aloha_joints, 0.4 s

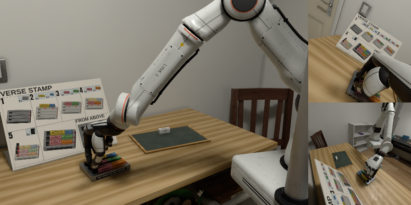R joints -68 36 106 96 -32 -42, 395 591 52, 10 15 -98, 92 37 15, 2, tips 22 51 175, 22 87 178, 9 62 106, -14 57 93, -30 56 85. Torso joints 555. Camera -533 620 548, 92 -24 -29, -25 -97 2
[-1.186, 0.629, 1.857, 1.682, -0.550, -0.735, 0.02, 0.022, 0.051, 0.175, 0.022, 0.087, 0.178, 0.009, 0.062, 0.106, -0.014, 0.057, 0.093, -0.030, 0.056, 0.085, 0.555]

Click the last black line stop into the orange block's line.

[-1.188, 0.627, 1.853, 1.699, -0.557, -0.752, 0.11, 0.020, 0.038, 0.178, 0.023, 0.087, 0.178, 0.008, 0.062, 0.105, -0.014, 0.057, 0.093, -0.030, 0.056, 0.085, 0.554]
